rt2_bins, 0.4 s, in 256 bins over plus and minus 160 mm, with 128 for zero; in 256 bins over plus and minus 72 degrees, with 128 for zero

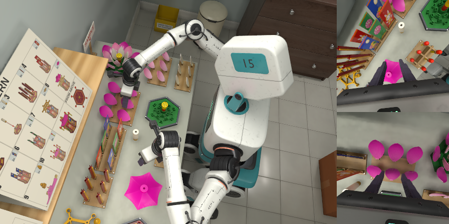R 533 -25 75, 9 1 -100, 9 -100 0, 62. L 346 260 147, 24 0 -97, -63 -76 -16, 46. Base. Camera 286 651 1265, 3 -49 -87, -96 -27 12

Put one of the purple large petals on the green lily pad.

0 129 128 118 128 128 128 132 128 128 128 128 128 128 163 128 128 128
